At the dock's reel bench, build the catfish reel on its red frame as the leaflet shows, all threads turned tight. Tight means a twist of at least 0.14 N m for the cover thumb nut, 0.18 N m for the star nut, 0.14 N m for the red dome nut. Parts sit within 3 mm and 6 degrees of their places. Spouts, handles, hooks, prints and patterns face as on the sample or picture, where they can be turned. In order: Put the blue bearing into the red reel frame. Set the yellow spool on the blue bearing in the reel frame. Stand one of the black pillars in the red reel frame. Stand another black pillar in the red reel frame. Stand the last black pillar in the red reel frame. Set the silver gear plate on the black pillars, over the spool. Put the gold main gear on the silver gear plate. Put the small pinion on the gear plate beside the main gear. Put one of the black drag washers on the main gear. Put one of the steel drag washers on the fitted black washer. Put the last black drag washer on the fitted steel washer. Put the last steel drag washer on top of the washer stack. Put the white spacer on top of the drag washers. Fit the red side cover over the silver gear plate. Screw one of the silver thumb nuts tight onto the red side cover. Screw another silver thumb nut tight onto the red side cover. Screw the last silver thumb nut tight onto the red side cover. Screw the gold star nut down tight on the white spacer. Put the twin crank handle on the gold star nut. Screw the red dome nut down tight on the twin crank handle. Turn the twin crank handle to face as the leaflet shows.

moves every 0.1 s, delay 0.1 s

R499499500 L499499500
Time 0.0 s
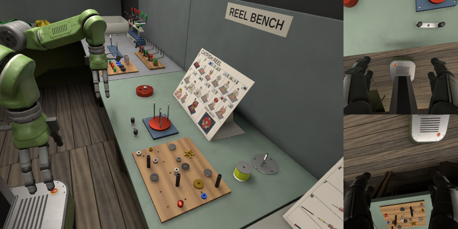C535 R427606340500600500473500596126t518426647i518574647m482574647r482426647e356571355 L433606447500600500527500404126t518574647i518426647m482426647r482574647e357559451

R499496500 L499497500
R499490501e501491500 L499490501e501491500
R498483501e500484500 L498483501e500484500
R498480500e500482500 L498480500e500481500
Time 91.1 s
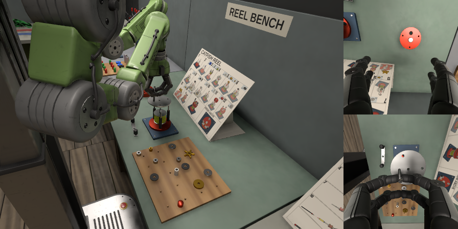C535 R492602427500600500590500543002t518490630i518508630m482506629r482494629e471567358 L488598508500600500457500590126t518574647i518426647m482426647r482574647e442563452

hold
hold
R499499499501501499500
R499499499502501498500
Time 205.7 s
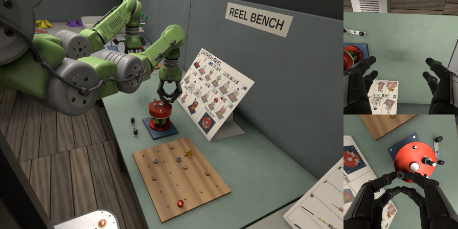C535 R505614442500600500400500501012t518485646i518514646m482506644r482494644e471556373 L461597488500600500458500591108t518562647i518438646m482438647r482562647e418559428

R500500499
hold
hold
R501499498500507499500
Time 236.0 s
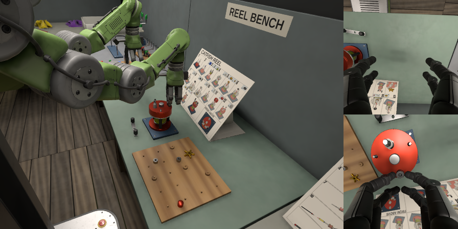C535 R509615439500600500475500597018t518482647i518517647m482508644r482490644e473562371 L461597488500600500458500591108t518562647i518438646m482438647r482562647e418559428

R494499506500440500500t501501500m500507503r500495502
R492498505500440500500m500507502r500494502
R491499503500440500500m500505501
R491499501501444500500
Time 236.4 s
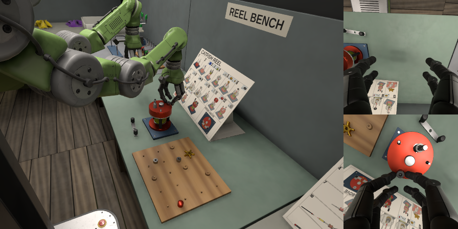C535 R507615442500600500409500541017t518483647i518517647m482515646r482485646e472559374 L461597488500600500458500591108t518562647i518438646m482438647r482562647e418559428

R494499499501465500500
R497499498500487500500r500499500
R499499498
hold
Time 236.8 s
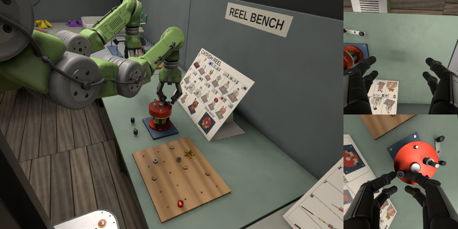C535 R505615443500600500400500500017t519483647i518517647m482517646r482484646e471559373 L461597488500600500458500591108t518562647i518438646m482438647r482562647e418559428

Rt500503500i500497500m500498500r500502500
R500499498500502500500t500504499i500495499m500497499r500504499
R501499498500508500500t500511495i500484493m500485494r500515494
R504499498500528500500t500518491i500474487m500476488r500525488
R507499497500548500500t500519491i500473486m500477489r500523488
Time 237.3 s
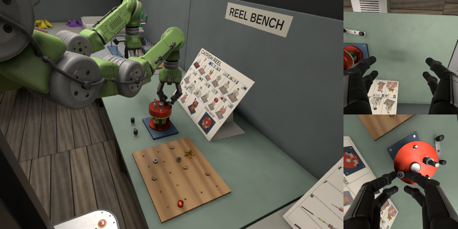C535 R505615443500600500400500505013t519485646i518515646m482512645r482488645e471559373 L461597488500600500458500591108t518562647i518438646m482438647r482562647e418559428

R508498495500558500500t500518492i500474488m500485493r500516492
R506498492500560499500t500517492i500476488r500514493
R505498491500560499500t501516493i500477489m500488494r500513494
R503500489500560500500t501514494i500479491m500489495r500511495
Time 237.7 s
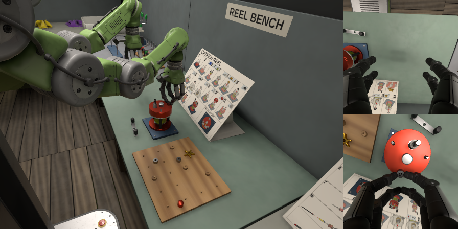C535 R509615441500600500433500574010t517487646i518513646m482506642r482495642e472560373 L461597488500600500458500591108t518562647i518438646m482438647r482562647e418559428

R500504487500560501500t501508497i500485494m500491496r500510496
R498504487500560500500t501507497i500488495m500493497r500508497
R495504488499561500500t501506498i500490496m500495498r500506498
R492504490499557501500t502504499i500492497m500497499r500503499
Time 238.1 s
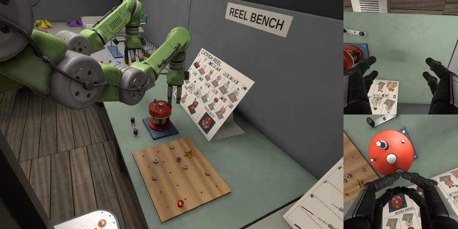C535 R510614438501600501515499599002t517490644i518509645m482506643r482494643e473563370 L461597488500600500458500591108t518562647i518438646m482438647r482562647e418559428

R492504494500536501500t502503499i500494498m500499500r500502499
Rt502501500i500497499m500501500r500500499
Rt502499501i500499500m500502501r500498501
Rt502498501i500501500m500503501r500497501
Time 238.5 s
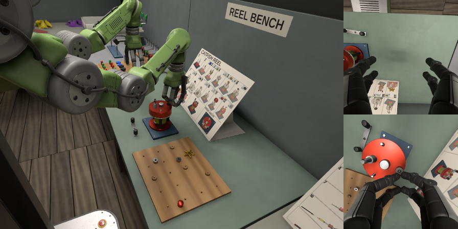C535 R510614434500600501565499576001t516491644i518508644m482507644r482494644e472566368 L462597487500600500458500591108t518562647i518438646m482438647r482562647e418559428

Rm500503501r500497501
R494501502t502496501i500503500m500504501r500495501
R494499502500498500500t502492502i500508502m500507502r500492502
R496500501500496500500t501490502i500510502m500509502r500491502
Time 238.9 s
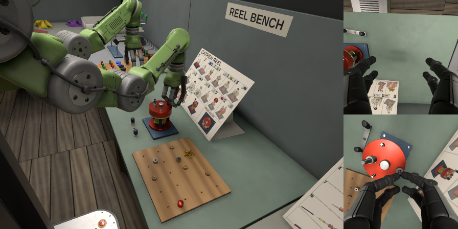C535 R510614435500600500565500576003t517490644i518509644m482510644r482490645e472566368 L461597487500600500458500591108t518562647i518438646m482438647r482562647e418559429

R498500500500492500500t501491502r500493502
R501499501500475500500
R503499504500456500500r500498500
R503499506500447500500t501500500
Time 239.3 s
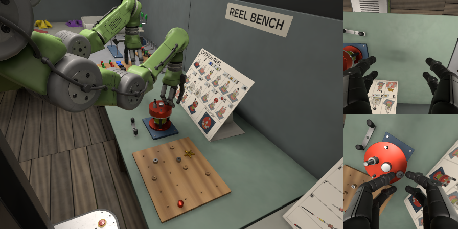C535 R509614436500600500550500587022t518480646i518519646m482518646r482482647e472565369 L461597488500600500457500591108t518562647i518438646m482438647r482562647e418559429

R500499507500445500500t500501500
R498499508500445500500
R496499507501445500500
R495498506501445500500
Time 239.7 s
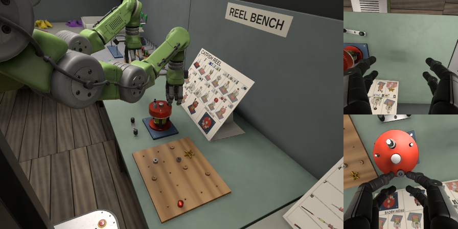C535 R509614439500600499472501596022t519480647i518519646m482519646r482481646e473561372 L461597488500600500458500591108t518562647i518438646m482438647r482562647e418559428

R493499504500445500500
R492499503500445500500
R492499502501449500500
R495499500501468500500
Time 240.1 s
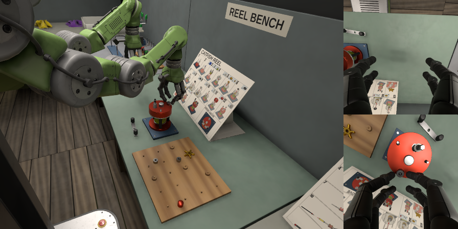C535 R507614442500600500411500545022t518481647i518519646m482519646r482481646e472559374 L461597488500600500458500591108t518562647i518438646m482438647r482562647e418559428

R498499499500488500500
hold
hold
R500502498t500502500i500498500m500499500r500501500
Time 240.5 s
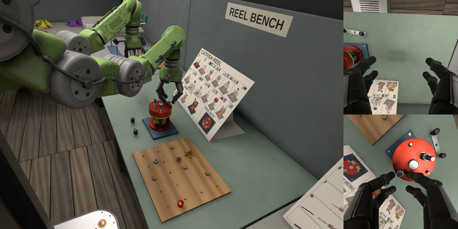C535 R506614443500600500401500517022t518481647i518519646m482519646r482481646e471558374 L461597488500600500458500591108t518562647i518438646m482438647r482562647e418559428

R500504498t500504499i500495499m500495499r500505499
R499503498t500501500i500499500m500499500r500501500
hold
hold
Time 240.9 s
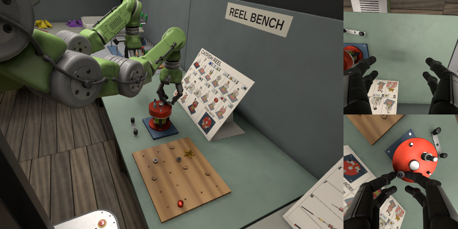C535 R506616443500600500402500518017t518483646i518517646m482516646r482483646e471559374 L461597488500600500458500591108t518562647i518438646m482438647r482562647e418559428

hold
Rt500505500i500496500m500496500r500504500
R500499498500501500500
Rt500505500i500496500m500496500r500504500
R499500499500499500500t500499500i500501500m500496500r500504500
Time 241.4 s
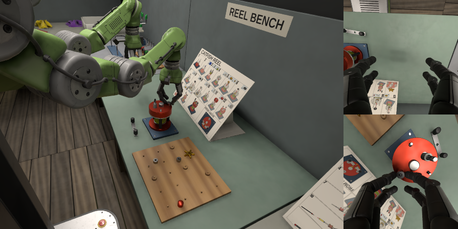C535 R506616443500600500402500518015t518485647i518516647m482515646r482485646e471559374 L461597488500600500458500591108t518562647i518438646m482438647r482562647e418559428

Rm500496500r500504500
R499499498m500496500r500504500
R499498498501501499500m500496500r500505500
Rm500496500r500505500
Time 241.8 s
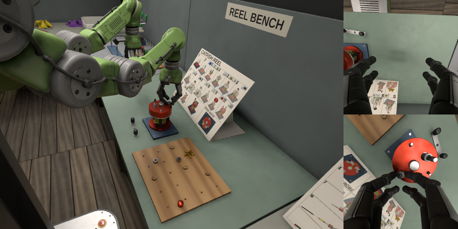C535 R506616443500600500402500517017t518484647i518517647m482510646r482490646e471559374 L461597488500600500458500591108t518562647i518438646m482438647r482562647e418559428

R499500498500500500500m500496500r500505500
Rm500495500r500504500
R500499499t500511496i500486495m500487494r500513494
R500499499500501500500t500522490i500471486m500473483r500527483
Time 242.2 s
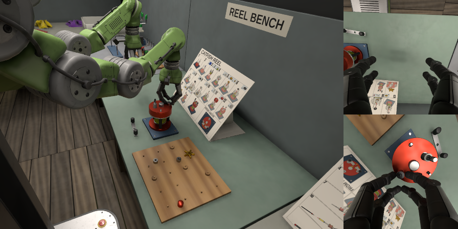C535 R506616443500600500402500518017t518484647i518517646m482507647r482493647e471559373 L461597488500600500458500591108t518562647i518438646m482438647r482562647e418559428

R500499498500503500500t500529484i500462477m500464473r500536473
R500499498500505500500t500527485m500465475
R501499498500510500500
R501498498500516500500r500535475
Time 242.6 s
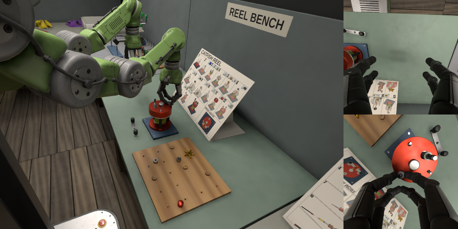C535 R506616442500600500403500524010t518487646i518514646m482505645r482495645e471559373 L461597488500600500458500591108t518562647i518438646m482438647r482562647e418559428

R502498497501519500500
R502498497501520500500
R502498497500520500500
R502499497500520500500
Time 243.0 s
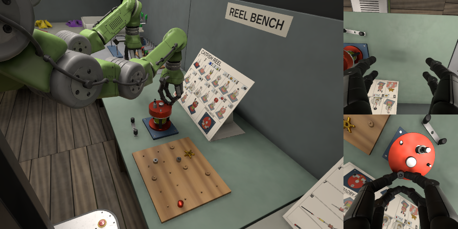C535 R507616442500600500413500550010t517487646i518514646m482505645r482495645e472560373 L461597488500600500458500591108t518562647i518438646m482438647r482562647e418559428

R502499497500520500500
R502498497500520500500
R501499496500520500500
R500499495500519500500
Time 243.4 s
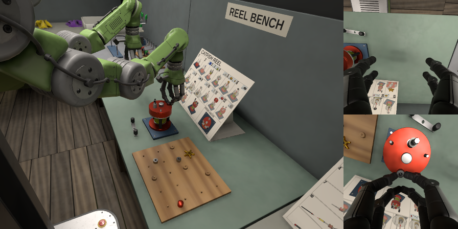C535 R509616442500600500431500573009t517487646i518513645m482505645r482495645e472560373 L461597488500600500458500591108t518562647i518438646m482438647r482562647e418559428

R498499495500512500500
hold
hold
R498498498500500500500
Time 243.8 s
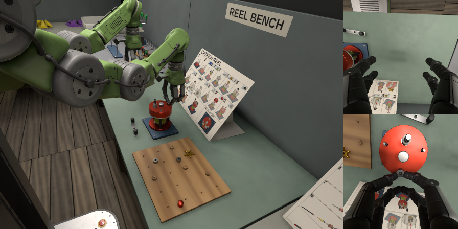C535 R509616441501600501442500582009t517488646i518513645m482505645r482495645e472561372 L462597488500600500458500591108t518562647i518438646m482438647r482562647e418559428

hold
Ri499466478
Ri499466479
Rt501521489i499470483m500470480r500530480
R496499496t500509496i499487494m500486493r500514493
R495499496499499501500t500499500i500500501m500501500r500499500
R494499496t500499500i500501500m500502500r500498500
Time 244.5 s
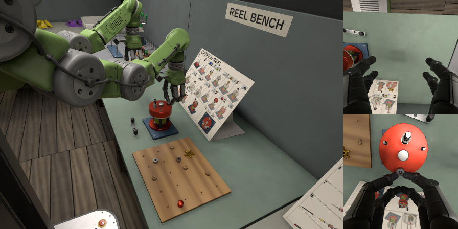C535 R510616441501600501443500582008t517488645i518512645m482505645r482495646e472561372 L461597488500600500458500591108t518562647i518438646m482438647r482562647e418559428

Rt500499500i500501500m500503500r500497500
R497500497500498500500t501500499i500501499m500503500r500497500
R498500498500495500500t501498499i500503499m500505500r500495500
R497499500500480500500t501495499i500505499m500510500r500489500
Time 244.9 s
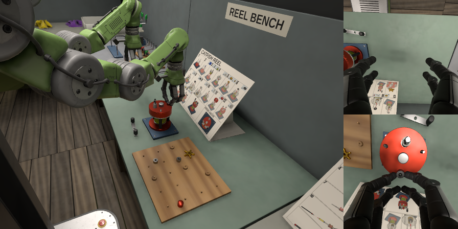C535 R509616441501600500442500581015t517484646i518516646m482508646r482492646e472561372 L461597488500600500458500591108t518562647i518438646m482438647r482562647e418559428

R495499503500462500500t501494500i500506500m500509500
R493500503500452500500t500497501i500503501m500507501r500493501
R492499502500452500500t500501501i500500501
R494499500500467500500i500498501
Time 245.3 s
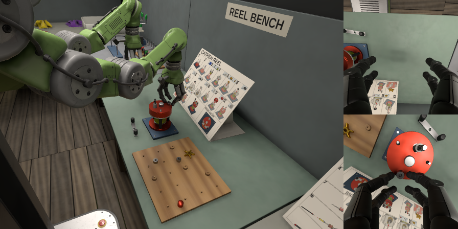C535 R507616442500600500411500546025t518479646i518521646m482517646r482482646e471560373 L461597488500600500458500591108t518562647i518438646m482438647r482562647e418559428

R497499498500486500500
hold
R500499498
Rt500501500i500498500m500498500r500502500
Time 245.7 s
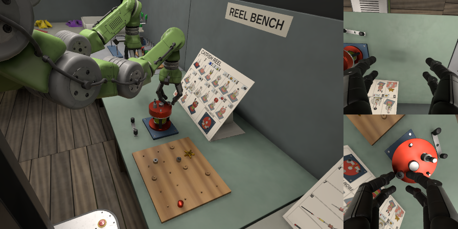C535 R505616442500600500401500517022t518481647i518519647m482519647r482481647e471559373 L461597488500600500458500591108t518562647i518438646m482438647r482562647e418559428

R500499499500501500500t500505500i500495500m500495500r500506500
hold
R499499498t500505500i500495500m500495500r500506500
Rt500499500i500499500m500495500r500506500
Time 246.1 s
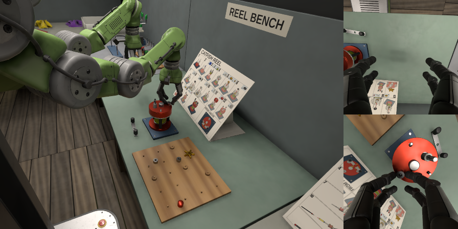C535 R506616443500600500402500518016t518484647i518516647m482515647r482485647e471559373 L461597488500600500458500591108t518562647i518438646m482438647r482562647e418559428

Rt500499500m500495500r500506500
Rm500495500r500506500
Rm500495500r500506500
Rm500495500
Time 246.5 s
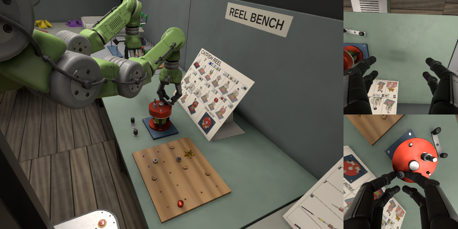C535 R506616442500600500402500518016t518483647i518516647m482510647r482491647e471559373 L461597488500600500458500591108t518562647i518438646m482438647r482562647e418559428

Rt500505499i500493498m500495498r500505498
Rt500516493i500478490m500481489r500520488
Rt500525487i500466480m500469478r500532477
Rt500527484i500462475m500465474r500536473
R500499498500502500500t500527485i500462476m500465475
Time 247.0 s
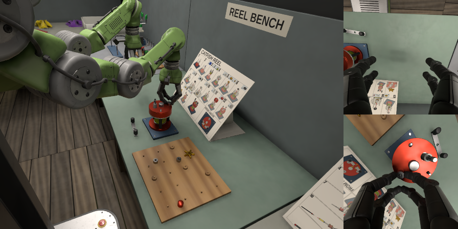C535 R506616442500600500402500518012t518486646i518514646m482506645r482496646e471559373 L461597488500600500458500591108t518562647i518438646m482438647r482562647e418559428

R500498499501504500500m500466476
R501498499501509500500t500526486
R502498499500516500500
R503498499500520500500t500524487i500464478m500467477r500533476
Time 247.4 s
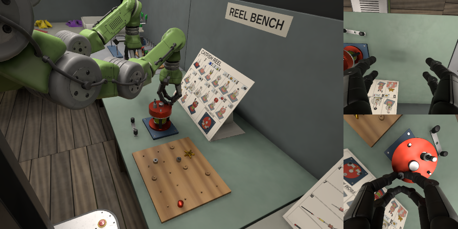C535 R506616442500600500403500525011t518487646i518514646m482505645r482496645e471560373 L461597488500600500458500591108t518562647i518438646m482438647r482562647e418559428

R502499498500520500500t501518491i500472485m500475485r500526484
R502498497500519500500t501515493i500475488m500479488r500522487
R502498497500520500500t501519491i500472485m500475485r500526484
R502499497500520500500t501521490i500468483m500471482r500529481
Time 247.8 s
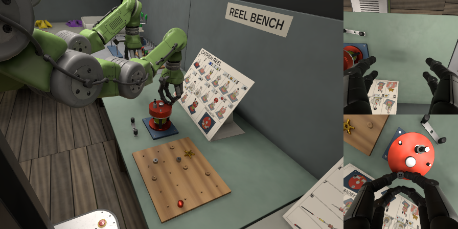C535 R507616442500600500414500551011t518486646i518514646m482506645r482496646e472560373 L461597488500600500458500591108t518562647i518438646m482438647r482562647e418559428

R502499496500520500500t501524488i500465480m500468479r500532478
R501499496500520500500t501526486i500462477m500466476r500535475
R500499495500520500500
R499499495500513500500
